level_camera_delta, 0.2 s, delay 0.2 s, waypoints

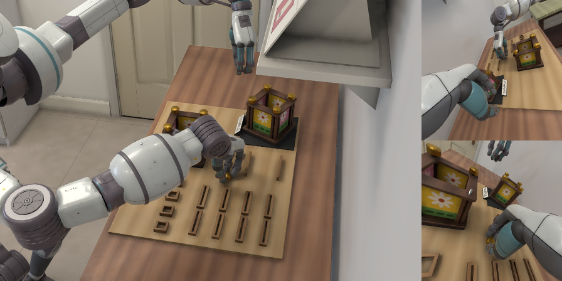R 48 1084 1212, 0 100 2, 58 -2 81, 16, tips 21 39 153, 34 75 155, 9 75 154. L 95 948 1575, -2 100 -1, -28 0 96, 29, tips 21 -33 153, 34 -83 155, 9 -83 154. Base. Camera 1114, 0 62 78, 100 0 0

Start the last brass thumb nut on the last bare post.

R500499500501501500486t501509498i499495499m500497499 L500499500500500500499t500500500i500500500m500500500 B500500500
